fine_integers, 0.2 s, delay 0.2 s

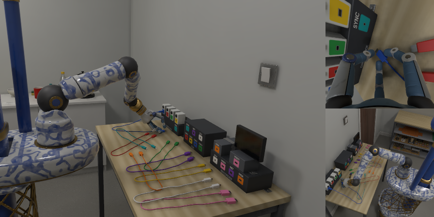R 626 264 18, 69 -19 -70, -67 18 -72, 26, tips 0 -22 147, 20 8 146, -18 8 146. Base. Camera 59 -1050 547, 38 88 -27, 92 -39 4
62638,26448,1790,-15316,20095,-8546,2596,0,-2183,14665,1966,833,14584,-1794,829,14569,0,0,0

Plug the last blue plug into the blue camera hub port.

62801,26331,1191,-15322,20112,-8552,802,0,-1096,14376,807,434,14243,-738,419,14241,1,-1,0
